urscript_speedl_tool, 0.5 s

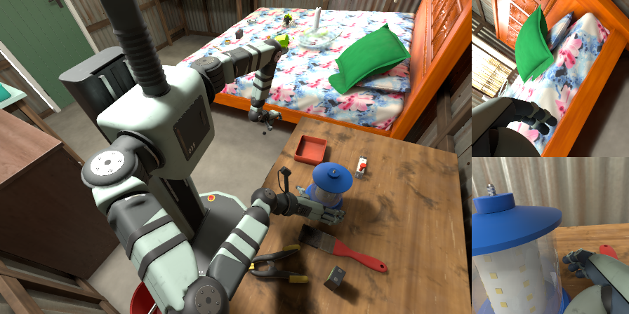R 198 588 326, 56 57 61, 73 0 -68, 81, tips 13 -31 89, 18 110 90, 3 110 90, -10 111 88. L 145 782 922, 20 96 21, -72 29 -63, 60, tips 13 -3 105, 20 -75 106, 5 -76 105, -8 -34 56. Base. Camera 1398, -8 75 66, 99 10 0

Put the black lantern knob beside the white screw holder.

speedl(in_tool([0.000, 0.000, -0.001, 0.00, 0.00, 0.00]), a=5) # right
rq_move(0) # right
set_thumb([0.000, 0.000, 0.000]) # right
set_index([0.000, 0.000, 0.000]) # right
set_middle([0.000, 0.000, 0.000]) # right
set_ring([0.000, 0.000, 0.000]) # right
speedl(in_tool([0.001, 0.087, 0.187, 0.24, -0.03, -0.05]), a=5) # left
rq_move(65) # left
set_thumb([0.000, 0.000, 0.000]) # left
set_index([0.000, 0.000, 0.000]) # left
set_middle([0.000, 0.000, 0.000]) # left
set_ring([0.000, 0.000, 0.000]) # left
set_base([0.000, 0.000, 0.000])
